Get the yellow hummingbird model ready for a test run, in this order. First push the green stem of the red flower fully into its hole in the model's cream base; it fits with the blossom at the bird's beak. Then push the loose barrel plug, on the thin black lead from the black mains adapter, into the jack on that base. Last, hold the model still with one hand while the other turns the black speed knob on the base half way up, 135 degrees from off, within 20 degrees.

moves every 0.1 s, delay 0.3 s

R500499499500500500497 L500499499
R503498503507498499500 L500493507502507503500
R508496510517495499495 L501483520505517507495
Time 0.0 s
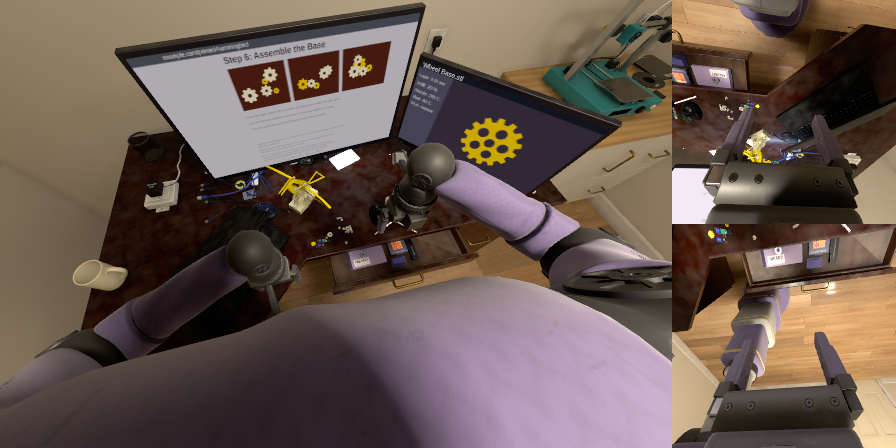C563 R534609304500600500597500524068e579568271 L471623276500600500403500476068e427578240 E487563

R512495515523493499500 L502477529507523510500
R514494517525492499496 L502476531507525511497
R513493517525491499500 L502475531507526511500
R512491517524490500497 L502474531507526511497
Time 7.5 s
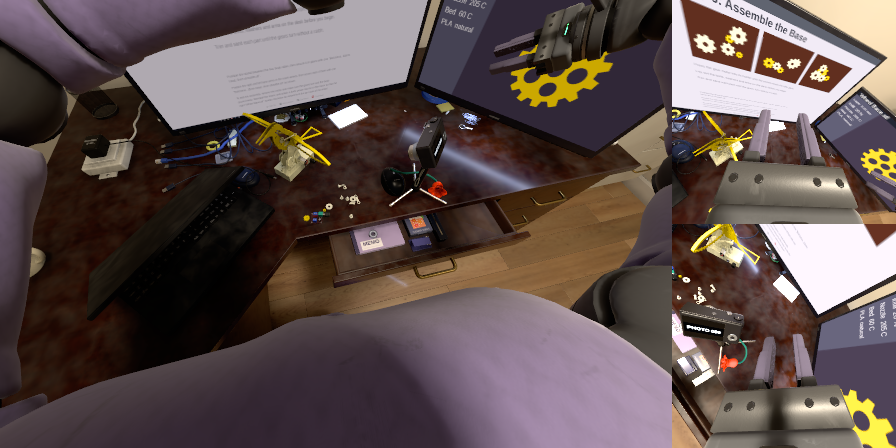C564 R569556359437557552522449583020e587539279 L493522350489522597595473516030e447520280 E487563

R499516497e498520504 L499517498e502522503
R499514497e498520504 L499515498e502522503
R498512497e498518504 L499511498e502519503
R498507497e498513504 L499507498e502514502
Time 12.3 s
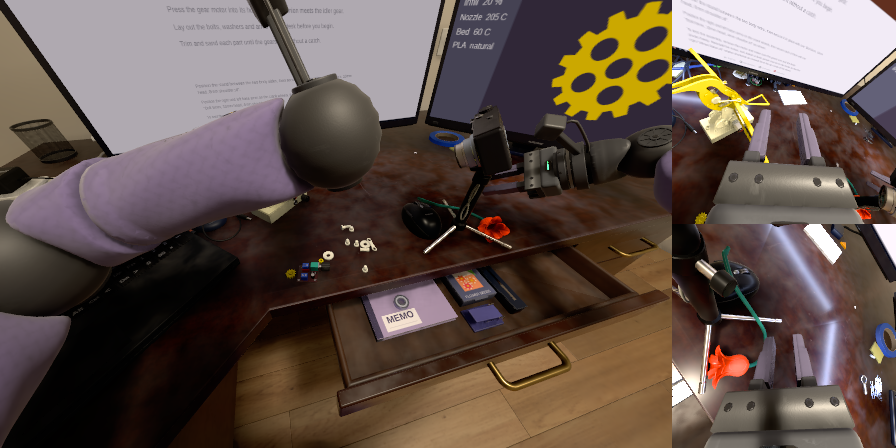C539 R570561341436557550520449584020e594544262 L493527330487522597595473519030e448533270 E485537

hold
hold
hold
R492502496499494500500
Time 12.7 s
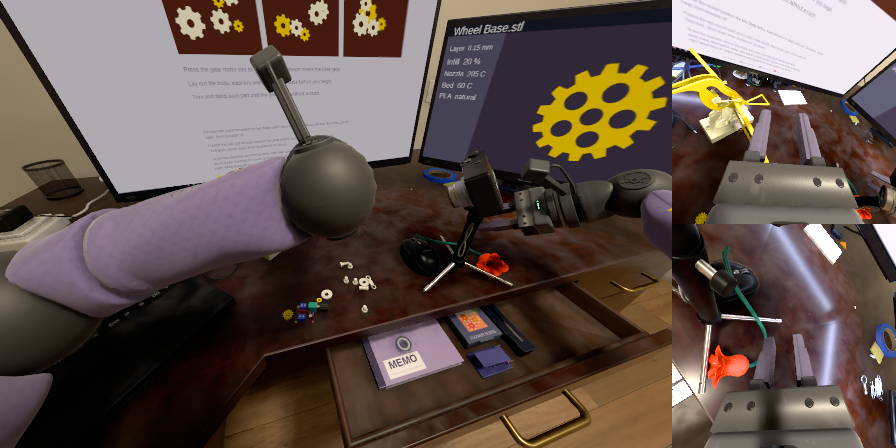C535 R570562341435557550520449584020e594545262 L493528330487522597594473519030e448534270 E485534

R486504494497487500497
R483505494496485499500
R483505493496485499500
R483505493496485499500
R483505493496485500500
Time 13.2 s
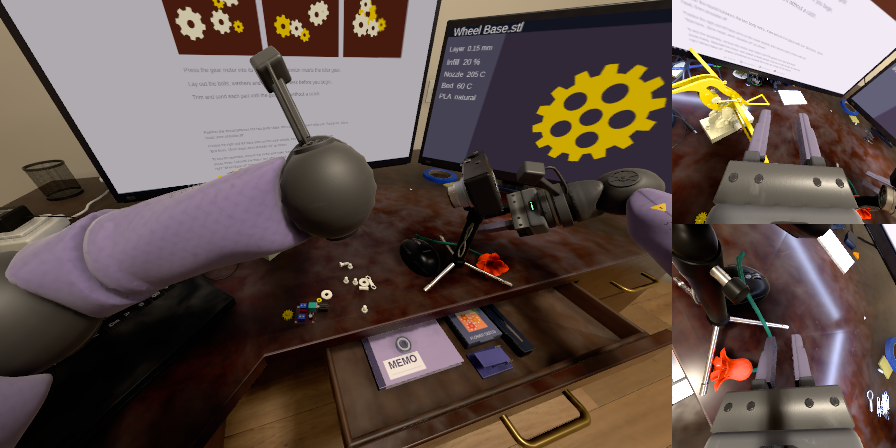C535 R565564340429559538507452588017e590548267 L493528330487522597594473519030e448534270 E485534

R484504493496485500500
R484504493496485499497
R483505492496486499500
R485504492496487499500
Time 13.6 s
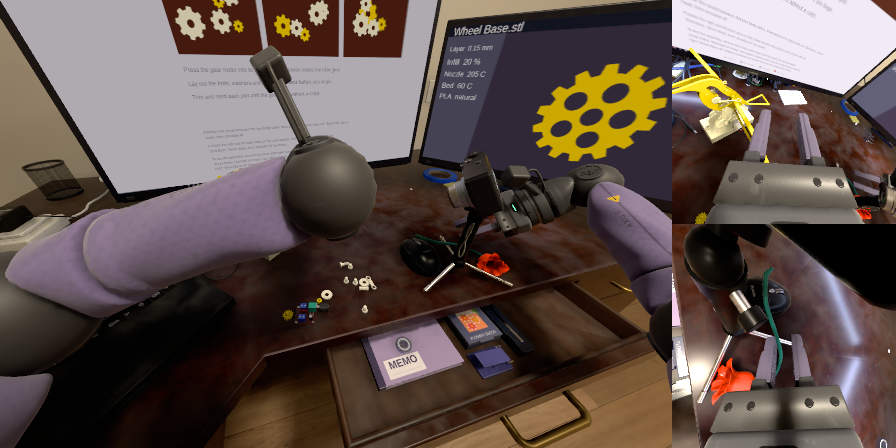C535 R558566338423561517486458590017e583549275 L493528330487522597594473519030e448534270 E485534

R491502494498492499500
R495500496499497500500
R498499496
hold
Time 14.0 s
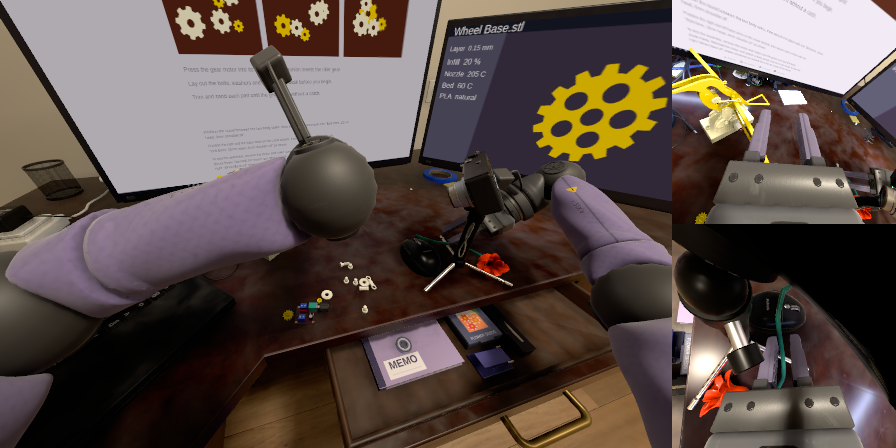C535 R553568336422563499469463587014e576547282 L493528330487522597594473519030e448534269 E485534

hold
hold
R496502496
R494505495
R493506494499500499500
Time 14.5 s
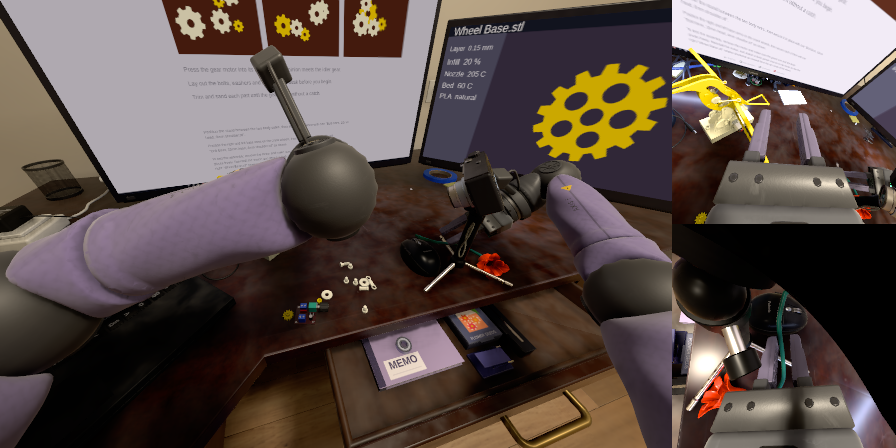C535 R553568336422563498469463588014e575547282 L493528330487522597594473519030e448534270 E485534

R494505494
R496503495
hold
hold
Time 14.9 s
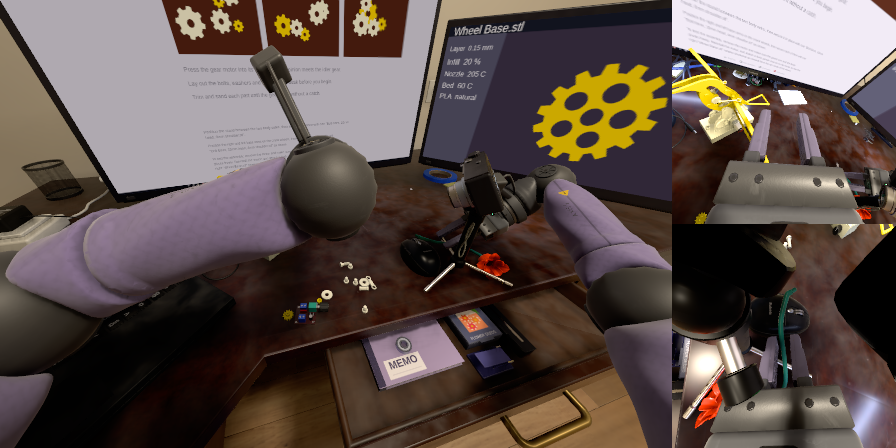C535 R551571335423563498468464588014e577549281 L493528330487522597594473519030e448534270 E485534

R498499497500500500486
hold
hold
hold
hold
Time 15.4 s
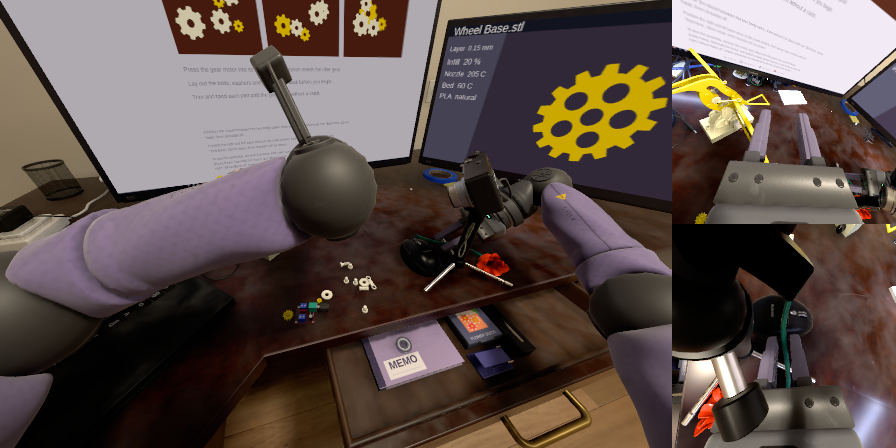C535 R551571335423563498468465588014e577550280 L493528330487522597594473519030e448534270 E485534

hold
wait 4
R498498496
R498498495
hold
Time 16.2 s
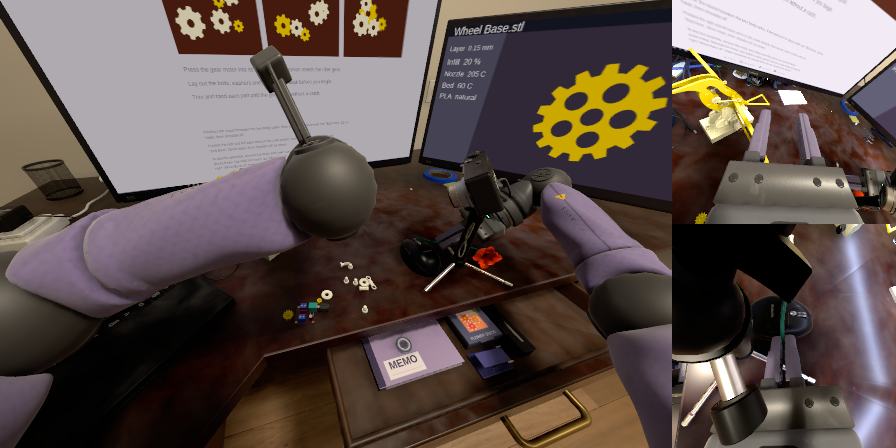C535 R551571335423563498468465588003e577550280 L493528330487522597594473519030e448534270 E485534

hold
hold
R499498500501499500500
R500497503502498499500
R501495505502500499500
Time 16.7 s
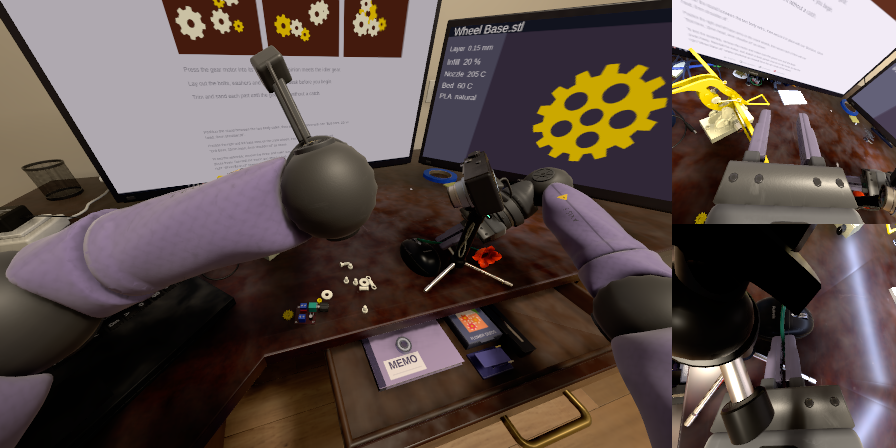C535 R550571334423563498468464588003e578550280 L493528330487522597594473519030e448534270 E485534

R503493504500504500500
R506490503498510501500
R509488503496514503500
R510489502495516504500
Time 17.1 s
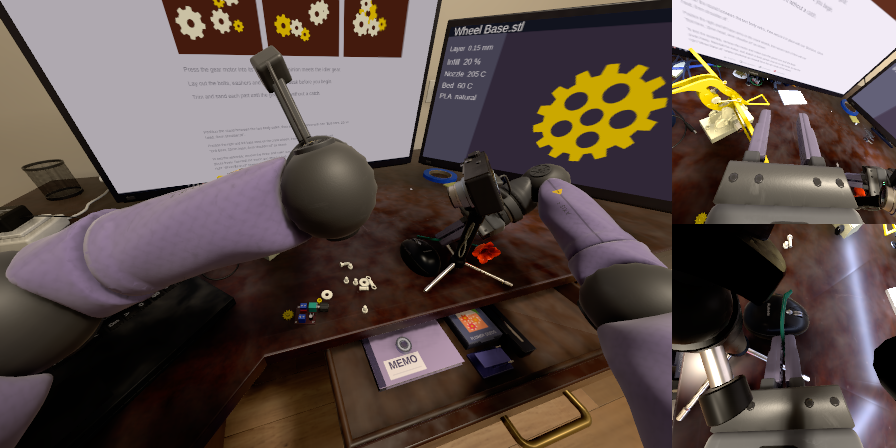C535 R551570337423564498468463587003e574547283 L493528330487522597594473519030e448534269 E485534

R509492502494516505500
R508495501494515506500
R507496501493515506500
R508496501493515506500
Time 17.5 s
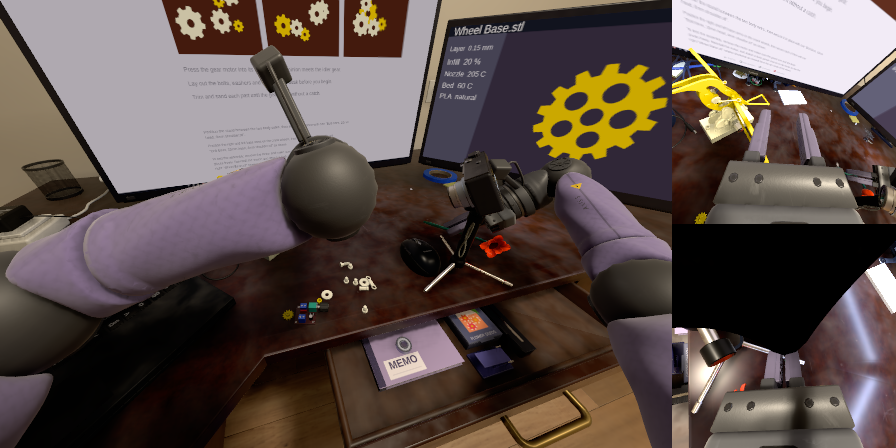C535 R556566339421560511489468594003e578546280 L493528330487522597594473519030e448534270 E485534

R508496500493515507500
R507496499493515507500
R507496499492515506500
R507495499492515506500
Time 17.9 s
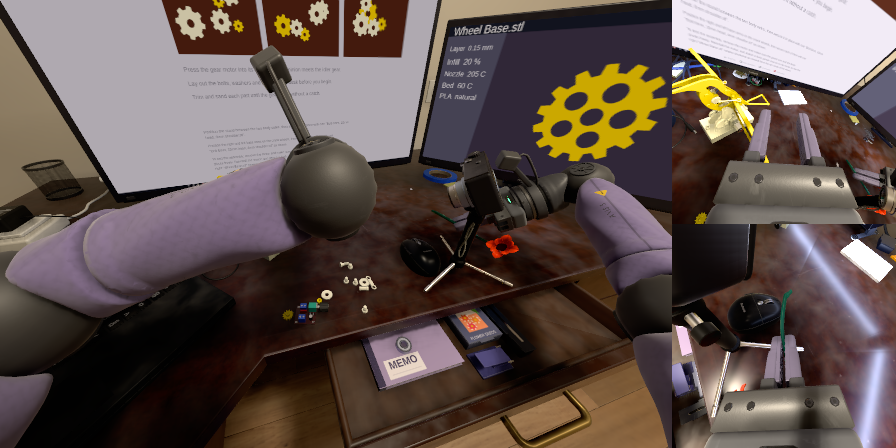C535 R560564341419554523514479597003e582548276 L493528330487522597594473519030e448534270 E485534

R507495499492514506500
R507495499492513506500
R506496499492512505500
R503497498495508503500
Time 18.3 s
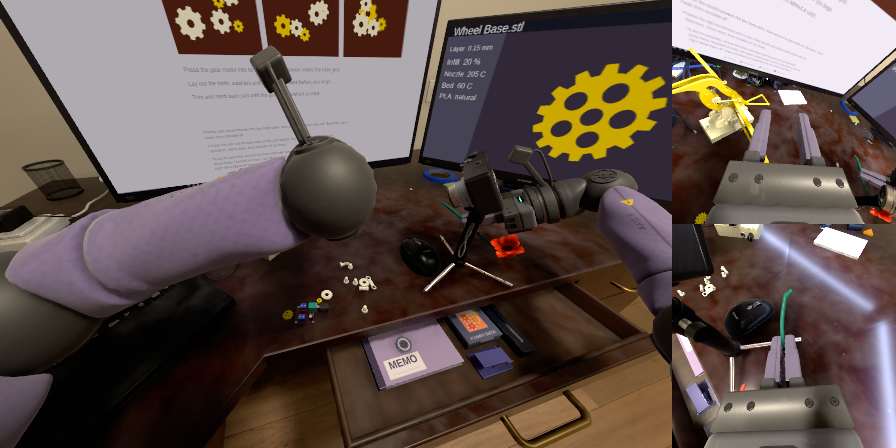C535 R564562342421550535537494593003e587549271 L493528330487522597594473519030e448534270 E485534

hold
hold
hold
R499497498 L499497498
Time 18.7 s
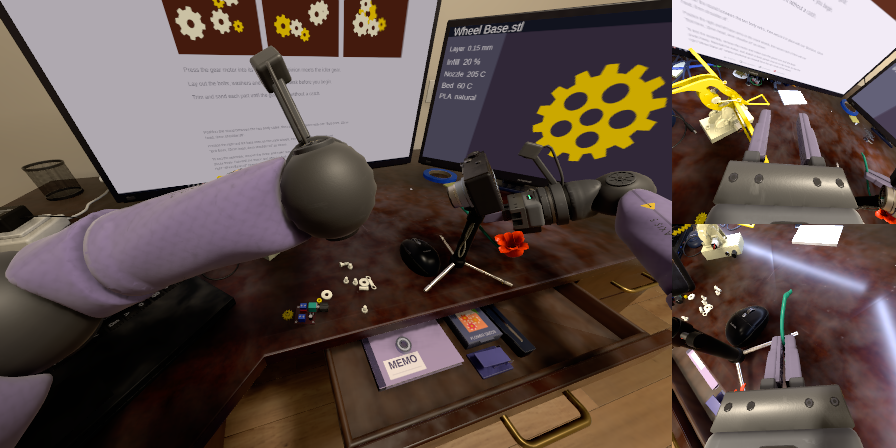C535 R566561343424549542550505586003e589548268 L493528330487522597594473519030e448534270 E485534

R499491497e495494505 L499490498e502495499
R499483497e495485504 L499482497501500500500e502487497
R499477497e495479504 L500477497e502481496
R499474497e495479505 L500474498e503480497
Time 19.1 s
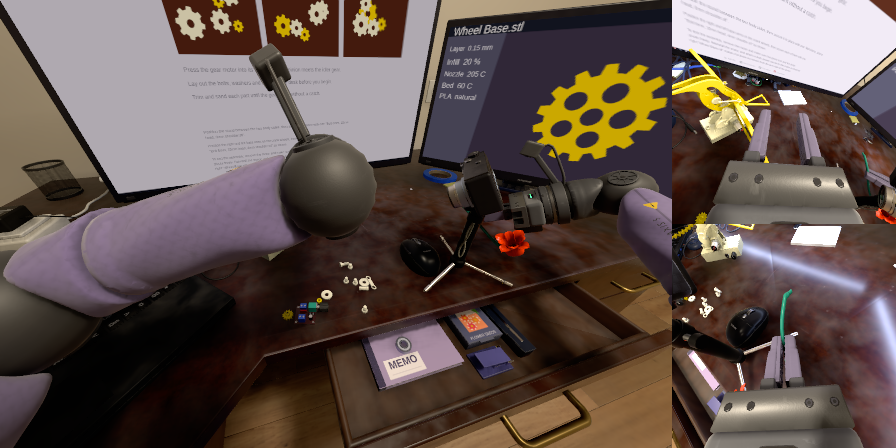C535 R566561343423549542550505586003e589549269 L493528330487522597594473519030e448534270 E485534

R499479497e495483504 L499479498e503484497
R498484498e494485504 L499484498e502486497
R498483498e494483504 L499482499e502484497
R499481497e495481504 L499481499e502483497
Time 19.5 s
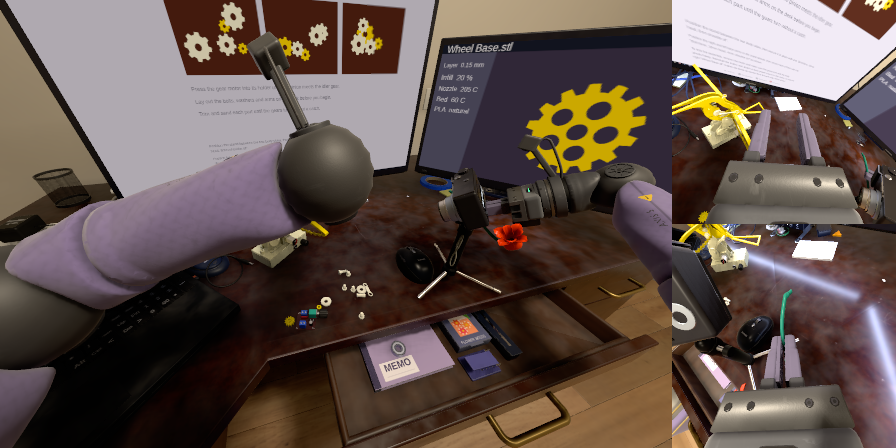C535 R566559345424549542550505586003e587547272 L493525332487521597595473519030e448533270 E485534

R499483497e495483504 L499484498e502485497
R498485498e494484504 L499485498e502487498
R498485498e494483504 L499485499e503487498
R499484497e494482504 L499485499e503486498
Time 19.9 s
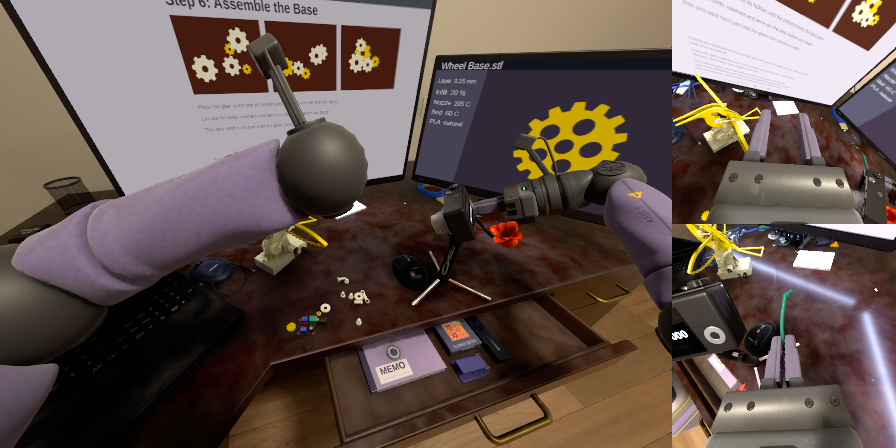C535 R565559347423549542550505586003e586547274 L492526334487521597595473519030e448533271 E485534

R499488497e494482504 L499488499e502486497
R498494498e494489504 L499494499499500500500e502493499
hold
hold
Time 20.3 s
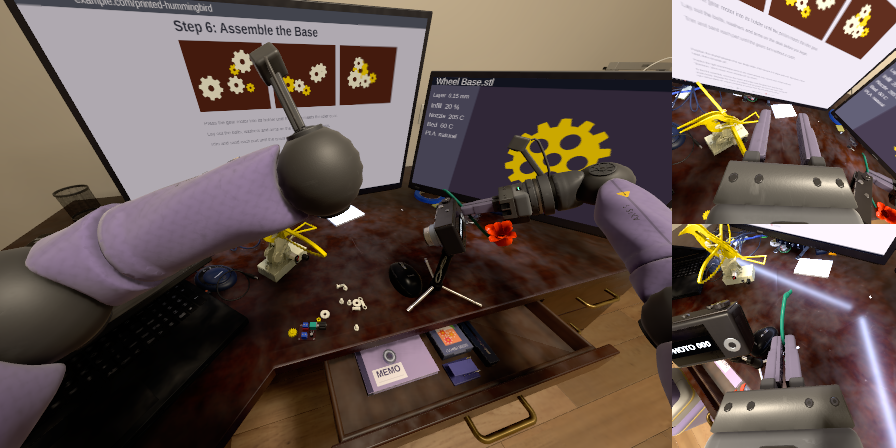C535 R565561349423549542550505586003e584548276 L491528336487521597594473519030e447535272 E485534

hold
hold
R495484497507504490500 L495511495501497495500
R490469497514507479500 L491523493502494491500
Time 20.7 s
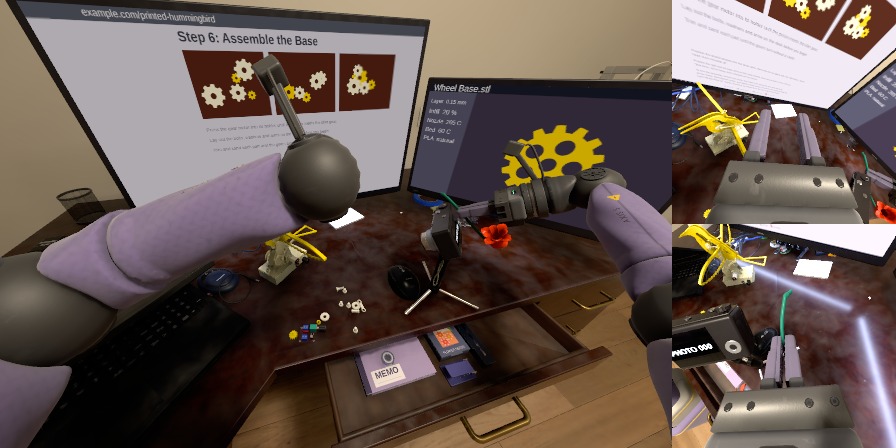C535 R564562350424549542550505586003e584548276 L491529337487522597595473519030e447536272 E485534

R487465493519507476500 L489528491502492489500
R487469491523505476500 L488531492502492487500
R484474489526502476500 L488534493501492486500
R479477486526497477500 L488535494501493486497
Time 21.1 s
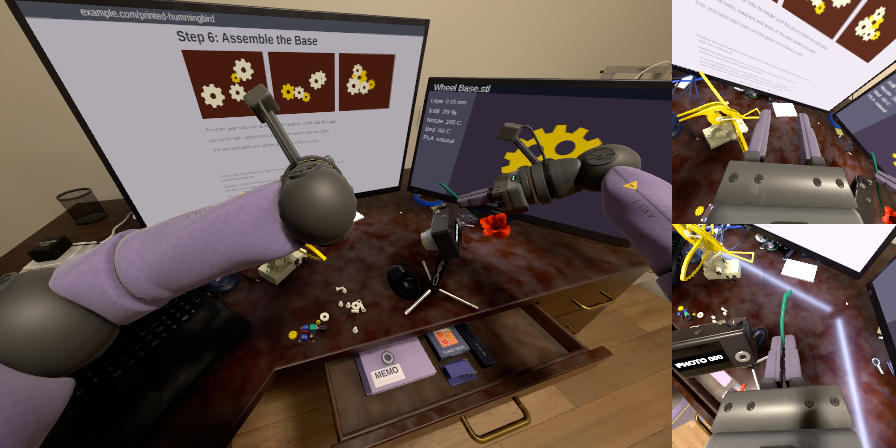C535 R561552349441558557555476580003e590544268 L488538335482522596589462525030e446543272 E485534

R474481482525491477500 L487535495500493485500
R470484479524487477500 L487536496499493485500
R469487479522484476500 L488536496499493485500
R470491480519481475500 L488536496500492485500
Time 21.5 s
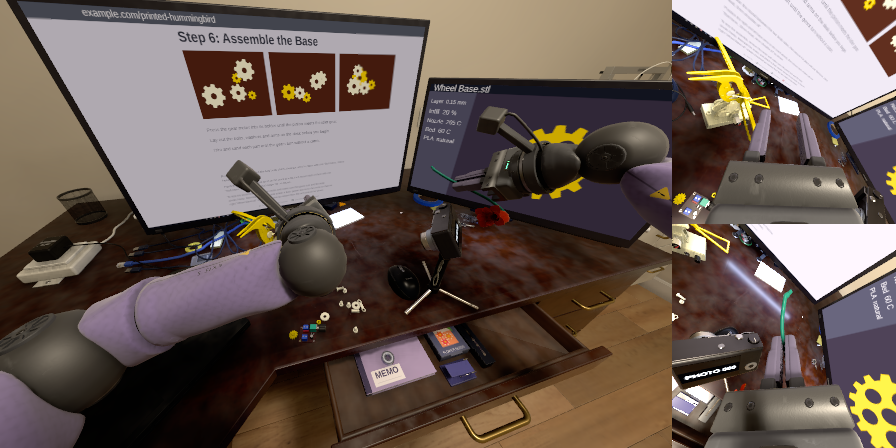C535 R553543343458549577535431563003e595540260 L483554333476525594575444534027e443554269 E485534

R472494483517480474500 L488536498500492484500
R474497486515480474500 L488535501500493484500
R476500490514481474500 L490534505501496483500
R477501492515481473500 L492534508503500483500
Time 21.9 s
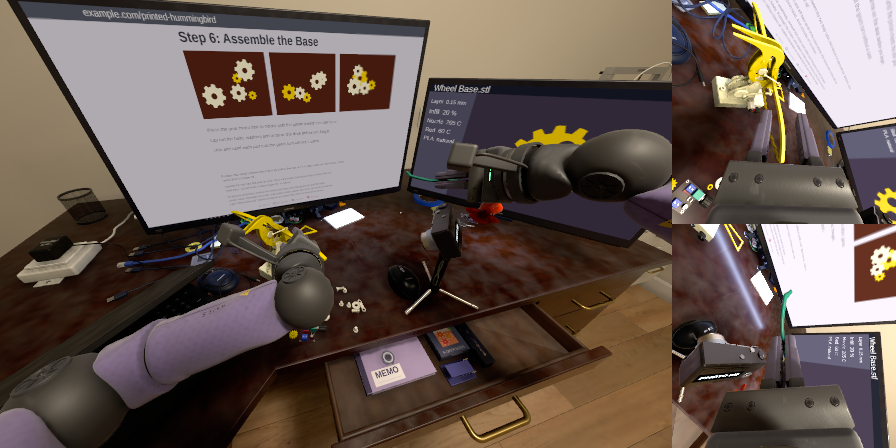C535 R540539335454541579489409541003e596539258 L478570332472531591555428542027e442565265 E485534

R478503494515481473500 L495532513505503483500
R479504496515481473500 L498529518506505483500
R479505497516481473500 L501524519505505485500
R479506497517482474500 L502517518504504489500
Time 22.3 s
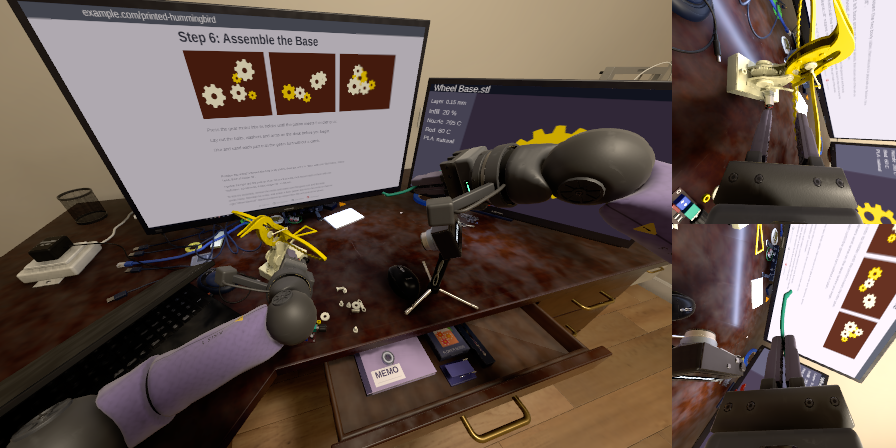C535 R530539332449544574445417511003e593542264 L475586336479534592534414539027e440574259 E485534

R484505497513487481500 L502509512503503493500
R492501498
R498499498501499498500
hold
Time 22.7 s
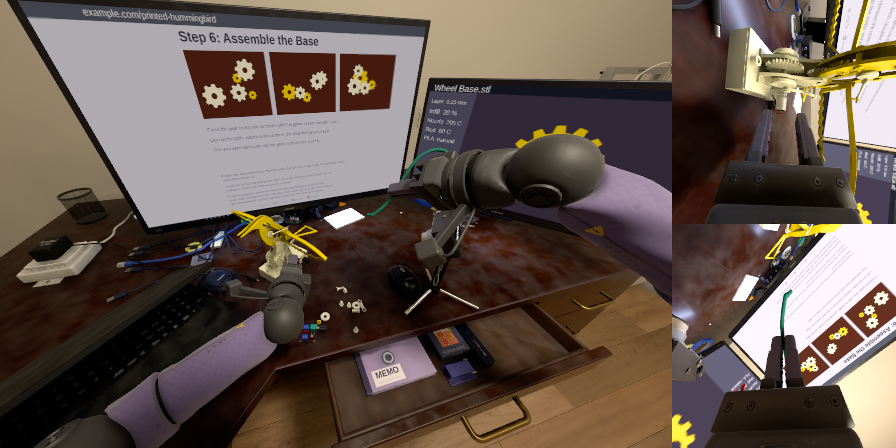C535 R522542331447546571420444477003e590545270 L476594344490531595520407532027e442577257 E485534

L500499499
hold
hold
R500499500
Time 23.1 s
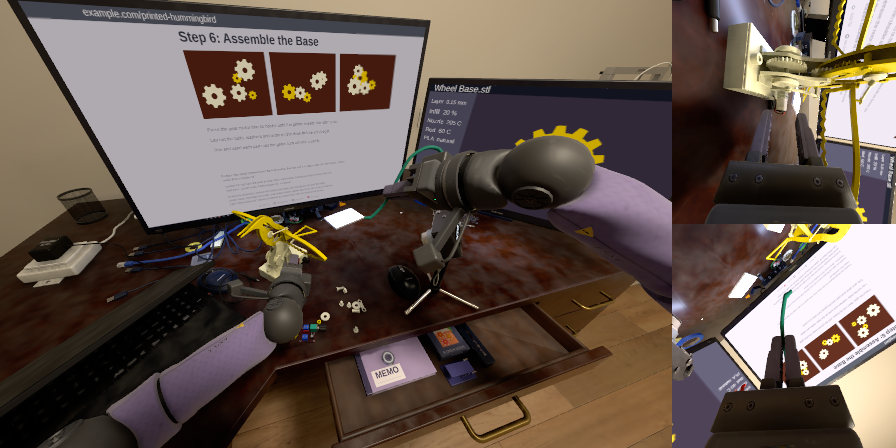C535 R522542331447546571420446476003e589545271 L476594344491530595520407532027e442577258 E485534

hold
hold
L499499499500500500497
L499501504
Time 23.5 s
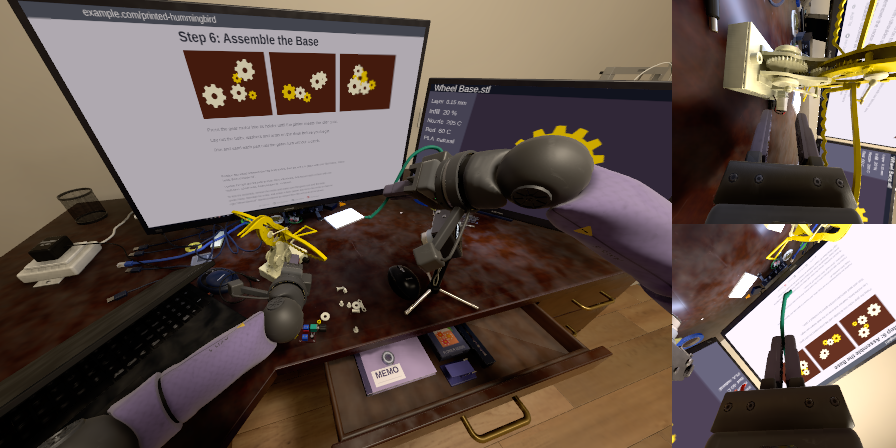C535 R522542332447546571420446476003e589545271 L476594344491530595520407532027e442577258 E485534

L499504509500500500497
L499504510
L498503509
L498502507
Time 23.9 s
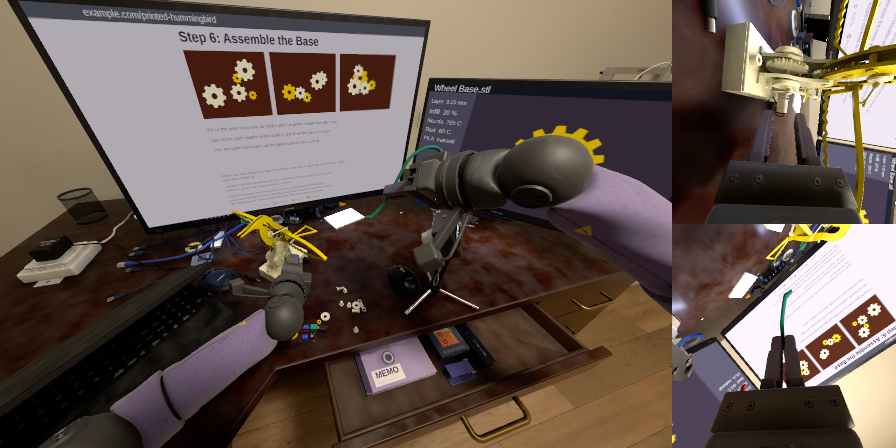C535 R522542332447546571420446476003e589545271 L476595347491531595520407532023e444577259 E485534

L499501504
L500500501
L499499499
hold
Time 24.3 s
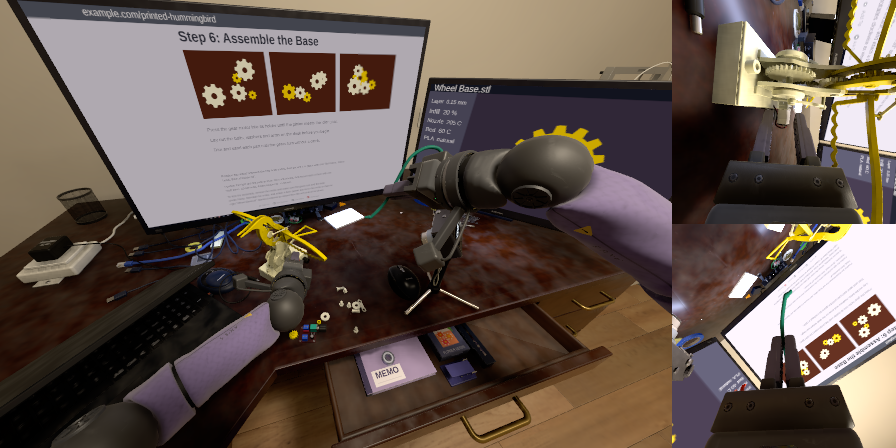C535 R522542332447546571420446476003e589545271 L475597351491531595520407532023e447576260 E485534

L499499498500500500477
hold
hold
hold
L499498499
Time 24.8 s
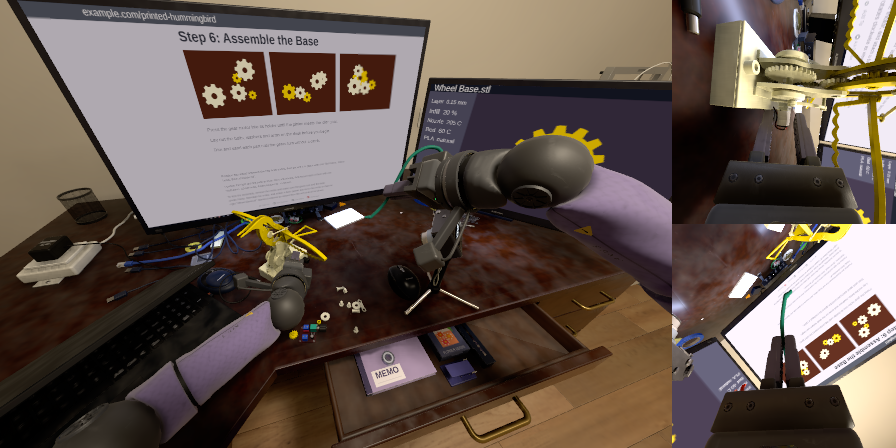C535 R522542332447546571420446476003e589545271 L475597351491531595520407532014e447576260 E485534

L499493499
L500488498
L500486498
L500486498
L499491498
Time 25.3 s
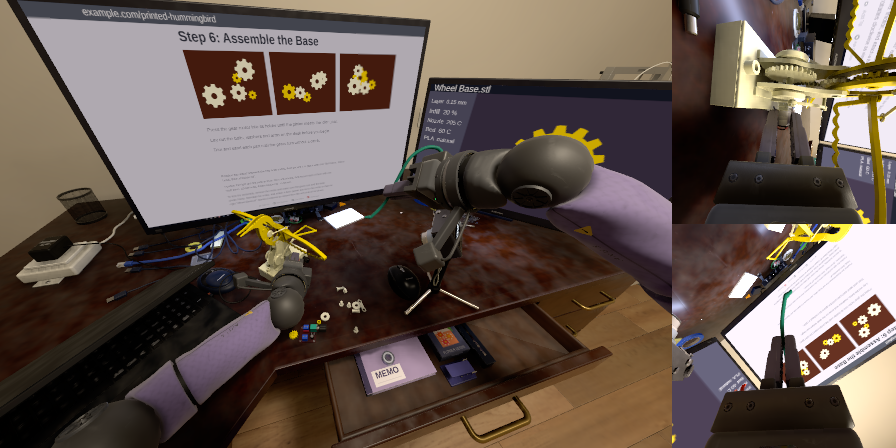C535 R522542332447546571420446476003e589545270 L475596351491531595520408532014e446575260 E485534

hold
hold
hold
hold
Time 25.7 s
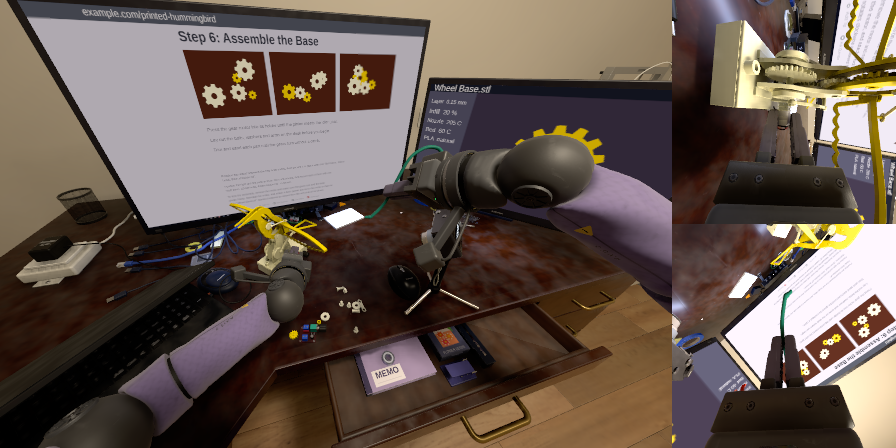C535 R522542332447546571420446476003e589545271 L475591351491531595520408532014e445574261 E485534

hold
L500498499
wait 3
L501486499501501500500
L503474499501503500500e495486508
Re501498500 L509471499500507500500
